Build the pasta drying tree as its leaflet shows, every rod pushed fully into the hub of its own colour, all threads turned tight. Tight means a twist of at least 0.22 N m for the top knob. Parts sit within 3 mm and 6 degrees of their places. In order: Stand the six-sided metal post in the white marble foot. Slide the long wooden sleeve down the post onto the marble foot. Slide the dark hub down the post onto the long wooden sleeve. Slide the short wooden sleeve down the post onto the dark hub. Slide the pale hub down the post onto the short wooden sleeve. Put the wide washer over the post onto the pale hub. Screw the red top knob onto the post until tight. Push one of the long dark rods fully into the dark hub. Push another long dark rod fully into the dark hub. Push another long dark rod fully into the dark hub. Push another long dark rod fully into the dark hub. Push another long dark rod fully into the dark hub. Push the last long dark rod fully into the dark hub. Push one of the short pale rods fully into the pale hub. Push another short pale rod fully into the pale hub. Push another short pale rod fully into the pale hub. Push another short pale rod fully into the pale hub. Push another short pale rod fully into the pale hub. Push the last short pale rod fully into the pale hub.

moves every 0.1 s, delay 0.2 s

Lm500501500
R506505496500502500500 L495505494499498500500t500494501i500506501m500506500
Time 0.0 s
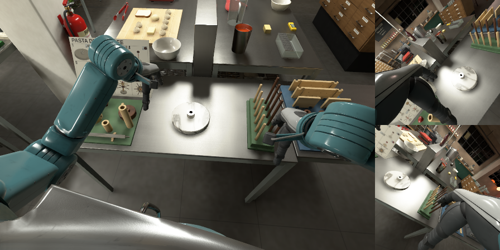C554 R557601311500600500527500596096t515488623i521606624m504606625e615570256 L472605357500600500473500404096t515512623i521394624m504394625e421596292

R516512491501504501500 L488514485498496500500t500489501i500511501m500512500
R526519486502507502500 L481521477497494500500t500489501i500512501m500512500
R532524482502509503500 L476526471496492500500t500488500i500512500m500512500
R535527480501510503500 L473530467496491500500t500488500i500511500m500512500
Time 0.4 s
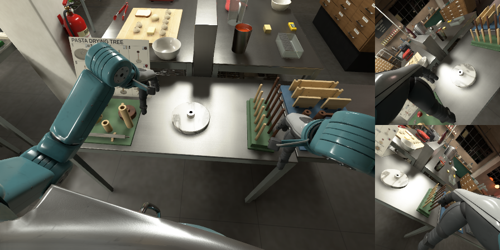C554 R563606308499600501532499595096t515488623i521606624m504606625e619570247 L467610351500600497479498402082t515502624i521405626m504405625e417599285

R536528479501510503500 L472531466496490500500t500488500i500511500m500512500
R537529479502510503500 L472531467495490500500t500488500i500511500m500512500
R538529479502510503500 L472531467495490500500t500489500i500511500m500512500
R538529480502510503500 L472531466495491500500t500490500i500512500m500512500
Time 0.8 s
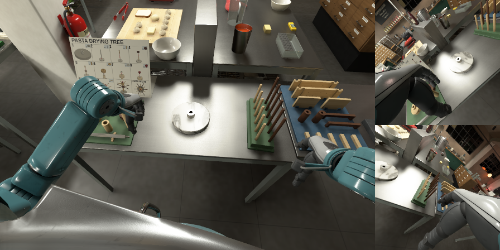C554 R579618300494600504546499589096t515488623i521606624m504606625e627567228 L455623337502600491493491401053t515488625i521420626m504420625e408602267

R537528480502510503500 L472531466495491500500t500491500i500506500m500505500
R537528479502510503500 L471531467496490500500t500497500i500505500m500505500
R537528479502510503500 L472531467496490500500t500497500
R534527481501510503500 L472531466495490500500t500498499i500504499m500502499
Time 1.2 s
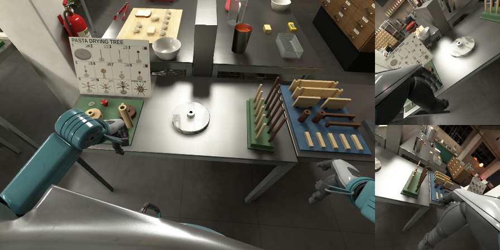C554 R595630291491599508559499581096t515488623i521606624m504606625e630560213 L443636322504599485507485401032t515477625i521430626m504430625e401600246

R530524483501509502500 L472531466495491500500t501488498i500508498m500504499
R525520486501507502500 L472531467496491500500t500498500i500502500m500501500
R521515489501506501500 L472532467496490501500t500494499i500503500m500502500
R514510493 L472531467495490501500t499504501i500496501m500498501
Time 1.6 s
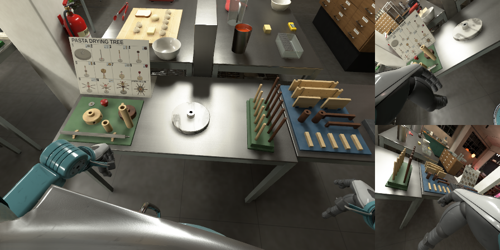C554 R608641284488599511569500573096t515488623i521606624m504606625e631555208 L431650307507598479520478405020t516470623i521436625m504434625e399595228

R506504497500501500500 L473529468495491500500
L477525472496493500500
L482521478497494500500
L488513486499496500500
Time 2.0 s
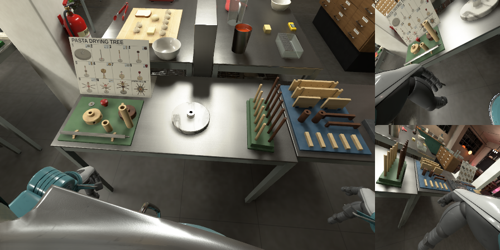C554 R612643282488598512571500570096t515488623i521606624m504606625e631554207 L420662293510596474533472410026t515473624i521433625m504432626e400590217

L495505494
hold
hold
hold
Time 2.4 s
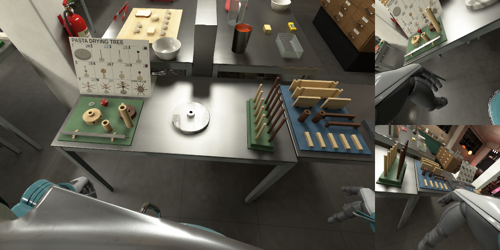C554 R612643282488599512571500571096t515488623i521606624m504606625e631554207 L417665290511596473536471411027t515474624i521433625m504432626e401589214

hold
B501503498
B502511492
B504521483
B506531475
B508541469
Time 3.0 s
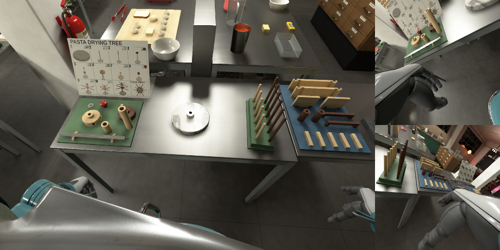C554 R611644282488598512571500571096t515488623i521606624m504606625e630554207 L416665290511596474536471411027t515474624i521433625m504432626e400589214

B510549463
B512554457
B513559453
B514562451
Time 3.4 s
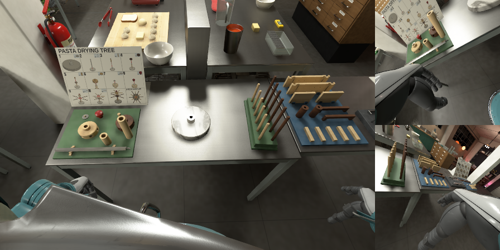C554 R612643282488598512571500571096t515488623i521606624m504606625e631554207 L417665290511596473536471411027t515474624i521433625m504432626e401589214

R499500500 B514563451
B514562451
B514560452
B513557455
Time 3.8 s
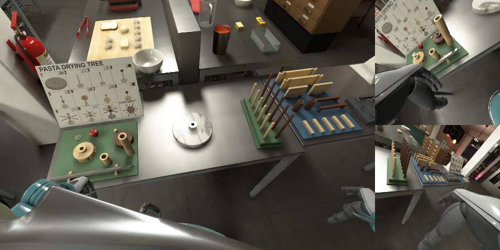C554 R612643282488599512571500571096t515488623i521606624m504606625e631554207 L417665290511596473536471411027t515474624i521433625m504432626e401589214

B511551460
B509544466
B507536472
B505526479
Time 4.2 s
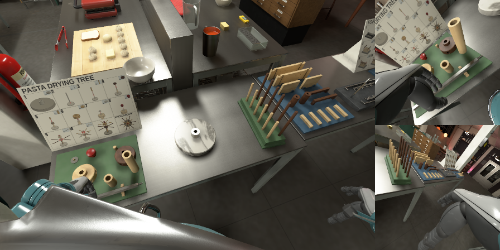C554 R612643282488599512571500570096t515488623i521606624m504606625e632554206 L417666290511596473536471411027t515474624i521433625m504432626e401589214

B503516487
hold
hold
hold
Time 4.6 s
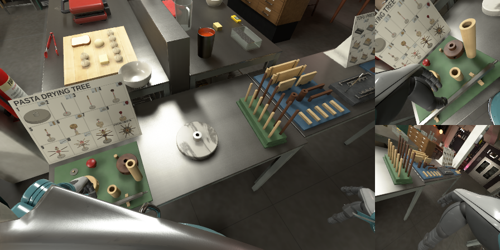C554 R612643282488599512571500570096t515488623i521606624m504606625e631554206 L417666290511596473536471411027t515474624i521433625m504432626e401589214

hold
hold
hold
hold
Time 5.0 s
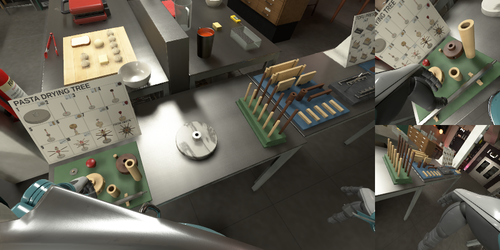C554 R611643282488599512571500571096t515488623i521606624m504606625e631554207 L417665290511596473536471411027t515474624i521433625m504432626e401589214

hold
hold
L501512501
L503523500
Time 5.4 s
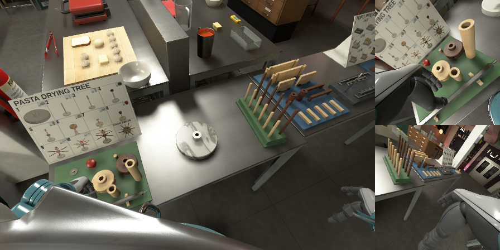C554 R611643282488599512571500571096t515488623i521606624m504606625e631554207 L417665290511596473536471411027t515474624i521433625m504432626e401589214

L504526498499500500500
L503524496
L502522495
L502521494
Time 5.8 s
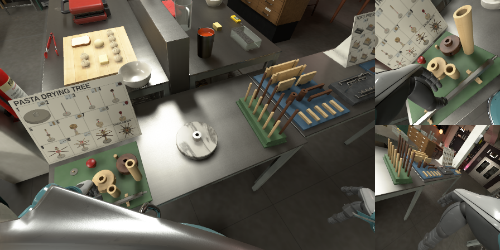C554 R611643282488599512571500571096t515488623i521606624m504606625e631554207 L418676289511595472536470412027t515474624i521433625m504432626e404593216

L503518495
L502513496
L501507498
L500502499
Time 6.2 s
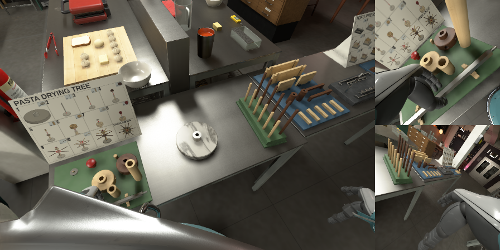C554 R611643282488599512571500571096t515488623i521606624m504606625e631554207 L419683287511595472536470411027t515474624i521433625m504432626e407595216

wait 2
Lt500496500i500503500m500504500
Lt500494500i500505500m500506500
Lt500494500i500505500m500506500
Lt500495500i500506500m500506500
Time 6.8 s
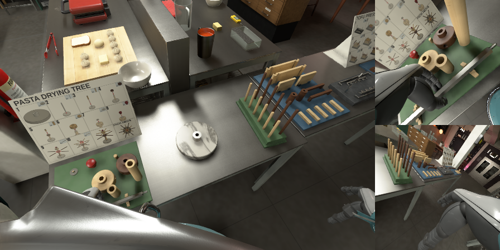C554 R611643282488599512571500571096t515488623i521606624m504606625e631554207 L419684287511596473536470411023t515472624i521434626m504434626e408595216

Lt500496500i500506500m500506500
Lt500501500i500504500m500501500
Lt501491497i500505498m500503498
Lt502482494i499509496m500505497
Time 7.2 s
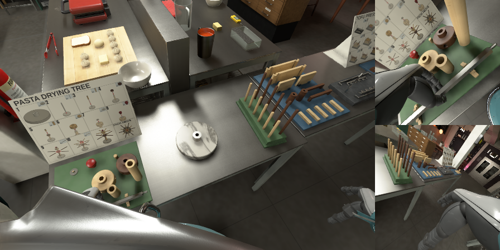C554 R611643282488599512571500571096t515488623i521606624m504606625e631554207 L419684287511596473536470411014t515468625i521440626m504440626e408595216

L500499500t502476491i499513494m500507496
L500490500t502478492
L502479500t502478492m500508497
L512473499501501496500i499514495
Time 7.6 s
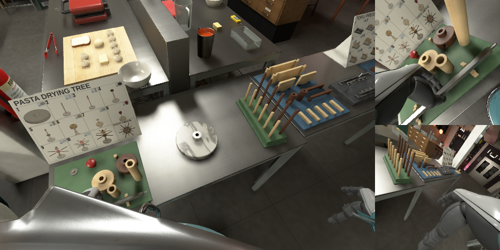C554 R611643282488599512571500571096t515488623i521606624m504606625e631554207 L419683287511595472536470411011t515466624i521441625m504440625e407594215

L523470497501502492500
L532468497502503488500
L538466499503503485500
L538465506505502484500e491491497
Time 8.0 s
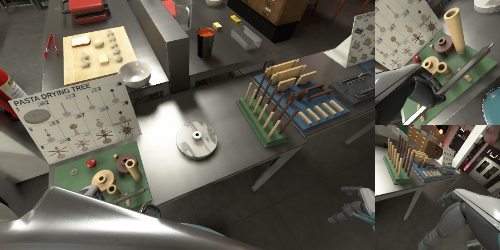C554 R611643282488599512571500571096t515488623i521606624m504606625e631554207 L426671286518595474532469410011t515466624i520440625m503441625e405590211

L533464513506501483500e490493502
L525466522508499483500e491497506
L517468531510497484500
L511470537510495484500
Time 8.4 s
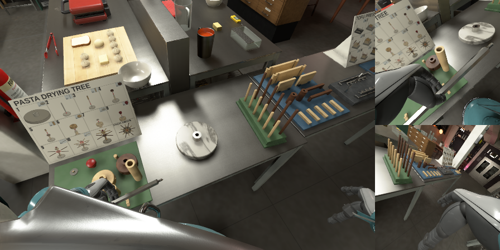C554 R611643282488599512571500571096t515488623i521606624m504606625e631555207 L442656290540590480522470407011t515466624i520441625m503441625e402587211

L507472541510493485500
L504475543510492486500
L503476545510492485500
L503478546510491485500
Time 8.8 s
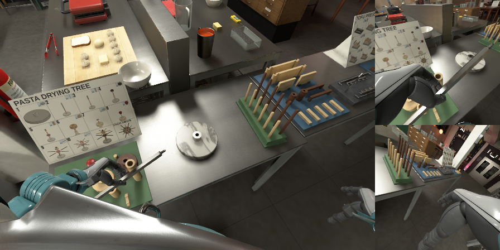C554 R611643282488599512571500571096t515488623i521606624m504606625e631554207 L448643307560580497524479405011t515466624i520441625m503441625e400591217

L504480546510491486500
L505482546509491486500
L508484547509491486500
L511486546509491485500
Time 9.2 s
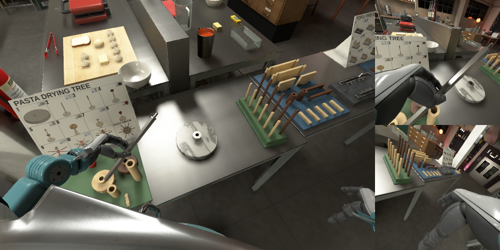C554 R611643282488599512571500571096t515488623i521606624m504606625e631554207 L450634327575564516532487406011t515466624i520441625m503441625e403598227

L515487545509491485500
L522489543508492485500
L529492541508493485500
L537496535509494486500t501478492m501507497
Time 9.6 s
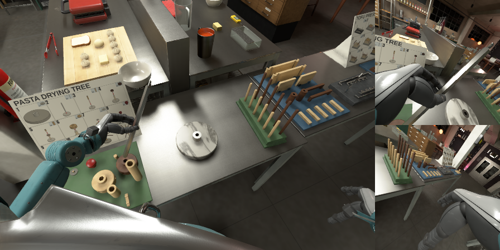C554 R611643282488599512571500571096t515488623i521606624m504606625e631554207 L455627348584543534542490410011t515466624i520441625m503441625e413606240

L545499528509496487500
L551502518508499489500
L553505511507501491500
L555507505507501493500
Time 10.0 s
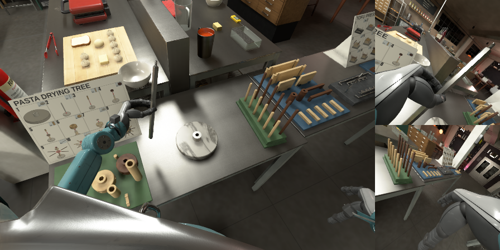C554 R611643282488599512571500570096t515488623i521606624m504606625e631554207 L472625363588520543546492411011t514466624i520441625m504440625e425610251

L555508502507502494500
L555508499507503494500
L549510499506502495500
L534516499504502497500
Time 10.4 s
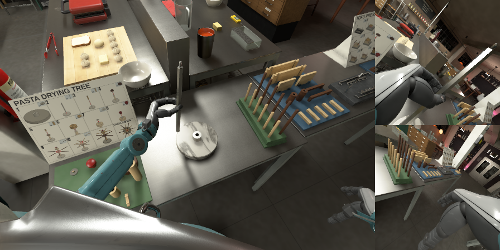C554 R611643282488599512571500571096t515488623i521606624m504606625e631554207 L496627365590506543543497410011t514466624i520441625m504440625e429610265

L517520499
L504514499
L501505499500500500500
hold
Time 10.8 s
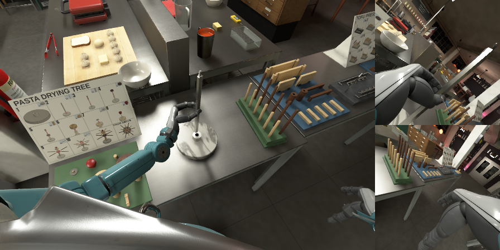C554 R611643282488599512571500571096t515488623i521606624m504606625e631554207 L508634365591500541541500409011t514466624i520441625m504440625e433608273

hold
hold
hold
L500500500500504500500
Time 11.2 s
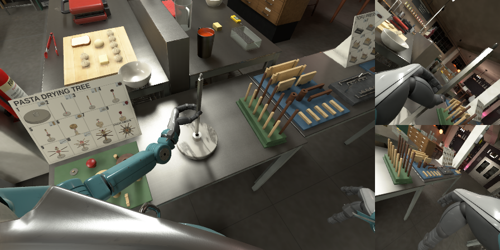C554 R611643282488599512571500571096t515488623i521606624m504606625e631554207 L509634364591500541541500409011t514466624i520441625m504440625e433608273

L500500501500507500500
L499500502500508500500
L499500502499508500500
L500500501499508500500
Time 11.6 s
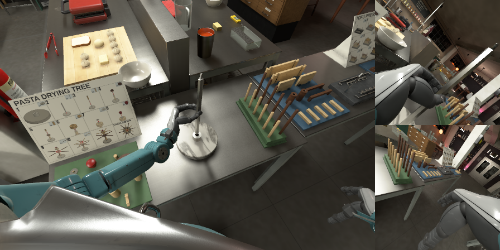C554 R611643282488599512571500571096t515488623i521606624m504606625e631554207 L509634364594500535535500406011t514466624i520441625m504440625e430606278

L500500501500508501500
L500500501500508501500
L500500501500508500500
L500500502499508500500
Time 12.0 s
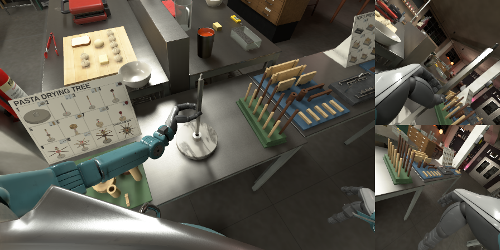C554 R611643282488599512571500571096t515488623i521606624m504606625e631554207 L509634365597500523523500403011t514466624i520441625m504440625e426602285

L500500502499508500500
L500500501500508500500
L500500501500508500500t504478492i500513495
L500500501500508500500
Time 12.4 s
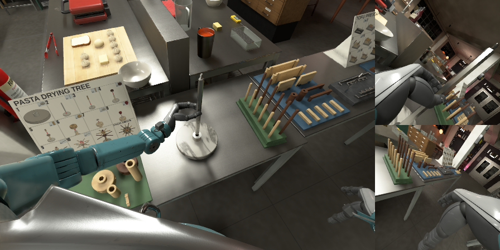C554 R611643282488599512571500571096t515488623i521606624m504606625e631554207 L509635365599500512512499401011t514466624i520441625m504440625e425597292

L500500501500507500500
L500503501499505501500
L500505501
L500503500500500500500
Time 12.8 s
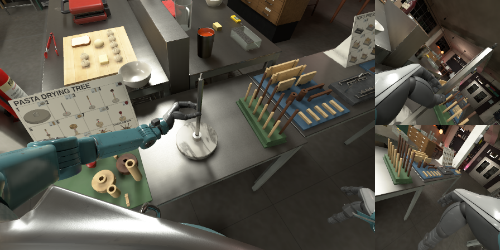C554 R611643282488599512571500571096t515488623i521606624m504606625e631554207 L509635365600500501501498400011t514466624i520441625m504440625e426594297

hold
hold
L500500501
L501502502
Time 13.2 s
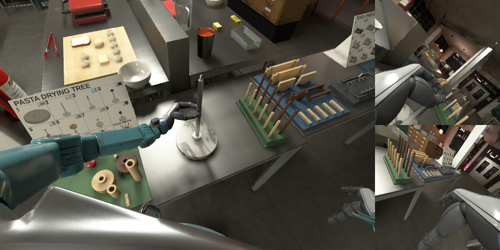C554 R611643282488599512571500571096t515488623i521606624m504606625e631554207 L509636365600501500500498400011t514466624i520441625m504440625e427594297

L501505501
L500506500
L500504500
hold
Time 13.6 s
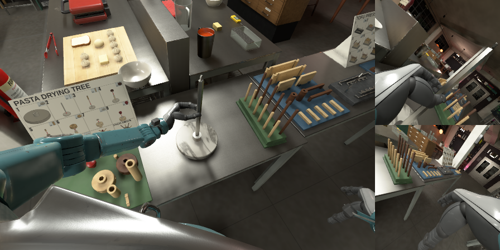C554 R611643282488599512571500571096t515488623i521606624m504606625e631554207 L509638365600501500500498400011t514466624i520441625m504440625e429594297

hold
hold
L500507500
L500513500501500500500
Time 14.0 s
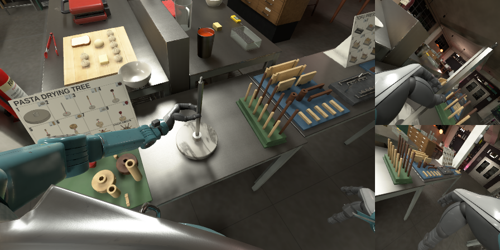C554 R611643282488599512571500571096t515488623i521606624m504606625e631554207 L509639365600501500500498400011t514466624i520441625m504440625e430594297

L501514499
L501511499
hold
hold
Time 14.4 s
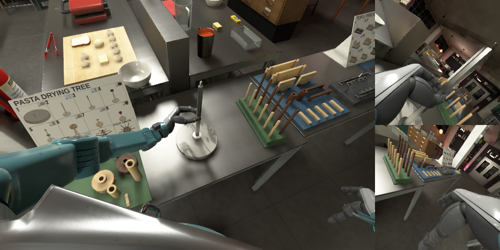C554 R611643282488599512571500571096t515488623i521606624m504606625e631554207 L509644365600501500500499400011t514466624i520441625m504440625e438596297

hold
L499501500t502483494i500510497m500506498
Lt501494498i500503499m500502499
L499500500t500501500i500499500m500499500
L498500500t500501500i500499500m500499500
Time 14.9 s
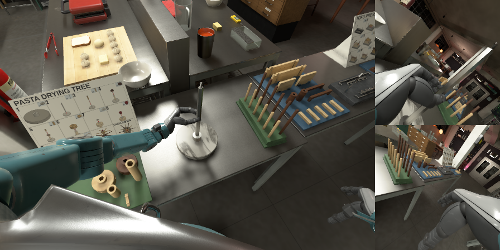C554 R611643282488599512571500571096t515488623i521606624m504606625e631554207 L509644365600501500500499400011t515467624i521441625m504440626e439596297

Lt500501500i500498500m500498500
L497501500t500502500i500498500m500498500
L490500500t500505500i500495500m500494500
L481500499t500510500i500489500m500490500
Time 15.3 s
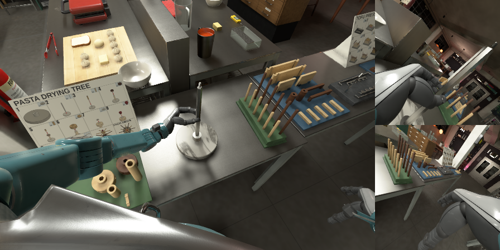C554 R611643282488599512571500571096t515488623i521606624m504606625e631554207 L509644365600501500500499400016t514469624i521438625m504438626e438596297

L472500499t501514500i500485500m500486500
L464499498501500501500t501513500i500486500m500487500
L456498493501499504500
L449498488501499507500
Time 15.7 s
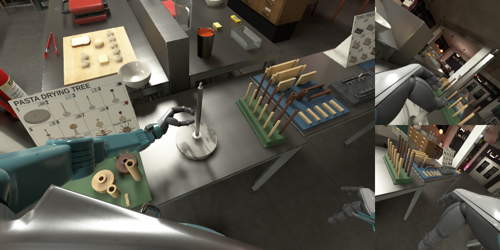C554 R611643282488599512571500571096t515488623i521606624m504606625e631554207 L499644365600501500500499400040t515481625i521425626m504426626e428595296

L446498485502499508500
L446500484502500507500
L447502483501500507500
L448503482501500507500
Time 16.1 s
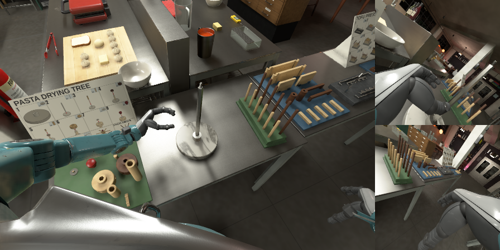C554 R612643282488599512571500571096t515488623i521606624m504606625e631554207 L478644360599511502502501400052t515486624i521420625m504420626e406590290

L449506479500501506500
L452510476499501505500
L455514472498501505500
L458516468498501504500e486492489
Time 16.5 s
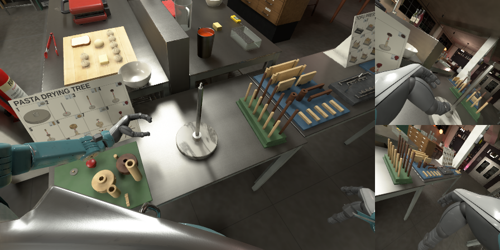C554 R611643282488599512571500571096t515488623i521606624m504606625e631554207 L455647351598521502502502400052t515486625i521420625m504420626e393583284

L464518463498501504500
L470518459499501503500
L475518454500501503500
L482517455501500503500
